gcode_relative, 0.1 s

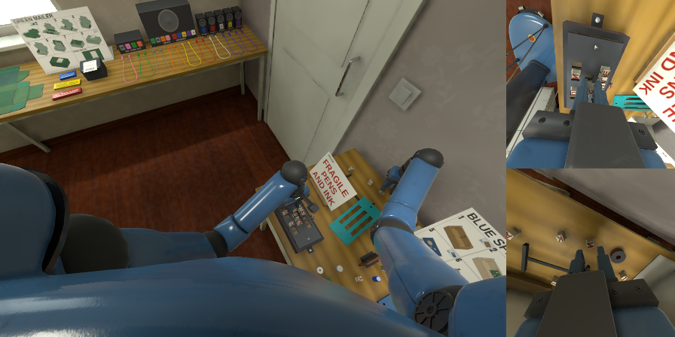R 544 -485 819, 0 0 -100, -34 -94 0, 26. L 385 -93 859, -6 -16 -99, 57 -82 10, 13. Base. Camera 97 11 1586, 50 9 -86, 17 -98 0

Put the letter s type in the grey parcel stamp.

T2 G91 G1 X1.1 Y0.1 Z-7.4 A0.0 B0.0 C0.0 S11.0
